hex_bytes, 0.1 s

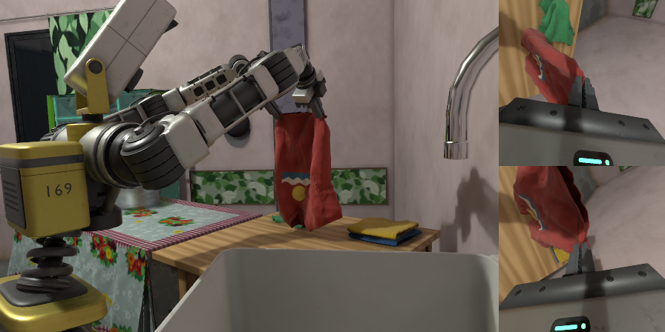R 211 -1 1227, 38 72 58, 50 -68 53, 3. L 93 -2 1338, 55 72 42, 50 -69 53, 3. Base. Camera 400, -1 12 99, 100 5 0

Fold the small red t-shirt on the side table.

7F98168257D0808802FE67FF8188287D77FF805FF0800800800
